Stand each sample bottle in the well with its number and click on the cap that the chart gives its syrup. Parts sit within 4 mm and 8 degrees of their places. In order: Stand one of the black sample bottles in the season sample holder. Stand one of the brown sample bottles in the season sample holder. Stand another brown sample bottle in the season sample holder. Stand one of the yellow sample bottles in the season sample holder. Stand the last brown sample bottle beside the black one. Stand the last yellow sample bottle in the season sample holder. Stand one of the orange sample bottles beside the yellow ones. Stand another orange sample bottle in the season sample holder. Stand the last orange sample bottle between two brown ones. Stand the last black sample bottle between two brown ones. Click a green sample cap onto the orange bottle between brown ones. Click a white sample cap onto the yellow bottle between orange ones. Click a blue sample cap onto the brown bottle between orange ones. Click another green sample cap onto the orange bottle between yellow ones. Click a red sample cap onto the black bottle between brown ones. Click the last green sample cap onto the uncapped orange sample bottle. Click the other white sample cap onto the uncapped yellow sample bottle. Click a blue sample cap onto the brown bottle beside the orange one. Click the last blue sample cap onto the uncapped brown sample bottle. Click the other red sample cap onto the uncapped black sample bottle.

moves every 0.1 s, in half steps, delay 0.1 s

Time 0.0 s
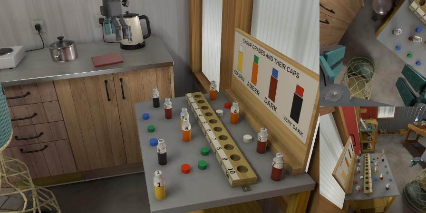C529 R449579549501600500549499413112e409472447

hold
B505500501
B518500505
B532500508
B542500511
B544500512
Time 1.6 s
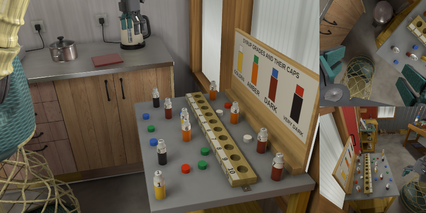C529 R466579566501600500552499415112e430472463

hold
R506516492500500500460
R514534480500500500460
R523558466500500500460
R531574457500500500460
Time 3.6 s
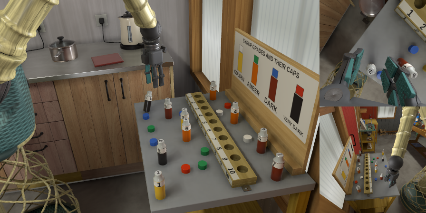C529 R486628538500600500552500414050e451489458

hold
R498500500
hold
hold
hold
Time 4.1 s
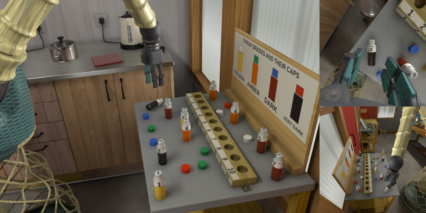C529 R486628538501600500552500414050e450488458

R490492490e498496484
R480484480
R474484476
R474492478
R482508486
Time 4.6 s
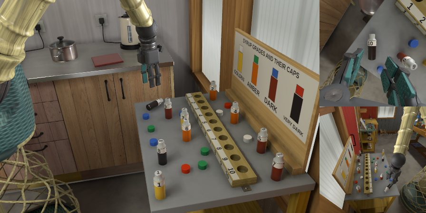C529 R482626534501600500552500414050e448486454

R492518492
hold
R500504498
hold
hold
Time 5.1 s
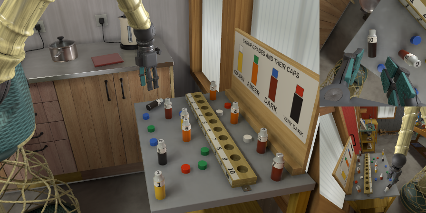C529 R480628532501600500552500414050e448485454

R502496504496498504496
R504492506492494510500
R510494514488490516500
R514500522484486520500
R514512522480482524500
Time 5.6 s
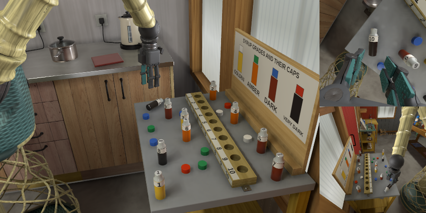C529 R482627534492599493556499417046e451489455

R512524518478482526500e551562543
R506532508478482526500e547564545
R502536500478482524500e539560547
R498534500480484522500e531554547
R496530500484486520500
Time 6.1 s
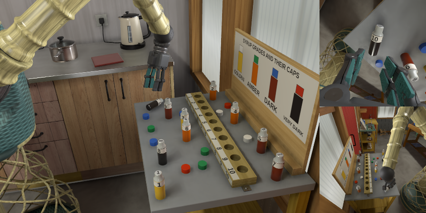C529 R484634537472591471570498428046e463505466

R498528500490490514500
R498524498494496506500
R498514500
R498504500
hold
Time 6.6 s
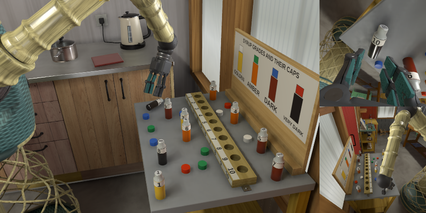C529 R483640537466586463574500433046e468513474

hold
R502510502502502500500
R502520504
R502528502
R500530502
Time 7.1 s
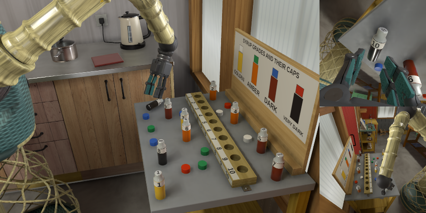C529 R484644537466587464573500432046e469515474

R500526500
R500522500
R500522500
R498520500
R498518500e508514500
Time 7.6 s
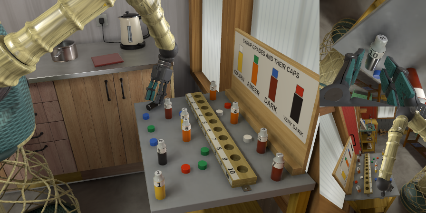C529 R484650537466587464573500432046e470518476

R500516500
R500512500
R500504500
hold
R500498500500500500460
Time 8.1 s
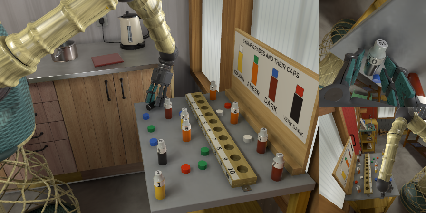C529 R484653537466587464573500432046e471521477

R500500500500500500460
R500500500500500500460
R498500500500500500470
R498496500
R500482500
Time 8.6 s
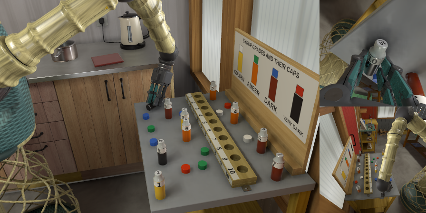C529 R484653537466587464573500432030e471521477

R500466500
R500462500502500496500
R500466502506500492500
R500478500514500486500
R502490498522500480500
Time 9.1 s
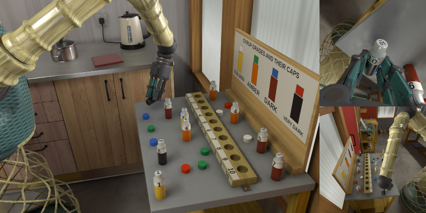C529 R484645537470589467573499432030e469515474

R500494496526502476500e483458448
R500496494528502474500
R502496494528500474500
R502498494528500474500
R504498494528502474500
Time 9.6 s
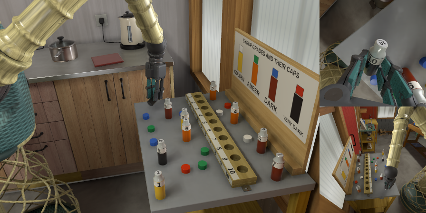C529 R485645535494600493573499431030e461501461

R504498492528502474500e460452489
R502498492528500474500e450448509
R502498494526500474500e439442539
R500496496520502480500
R500496498514502486500e447462561
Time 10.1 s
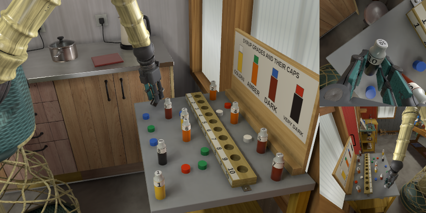C529 R486644534516598515572499431030e451490463

R502498498510500488500e451472565
R500502496510500490500
R498500496510500490500
R500498498510502488500e406486644
R500498500510502488500e412502636
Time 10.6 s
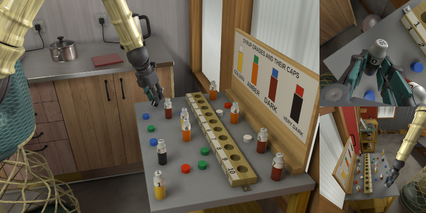C529 R486644533526593526572499430030e435482485

R502498498512500488500
R502498496512500488500e445516587
R502498494514500486500e461522573
R502498494520500480500e475528564
R502500494526502474500e497530544
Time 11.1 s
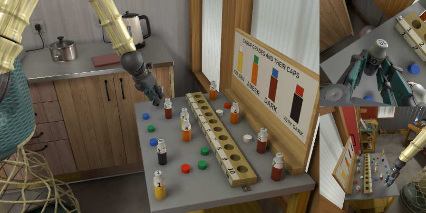C529 R486644532538584539571500430030e417486515

R504500492528502472500e522530518
R504500490528502474500e548526491
R504500492528502474500e573526467
R502500494526502474500e577532465
R500504496524500478500
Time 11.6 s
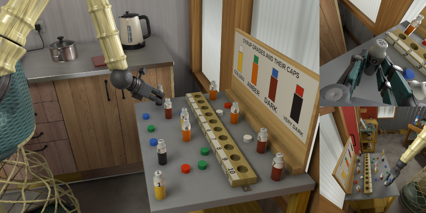C529 R487644530556562554570499428030e426491515

R500510500518500484500
R498518500510500492500
R498520500
R498512500
R498502500500500498500
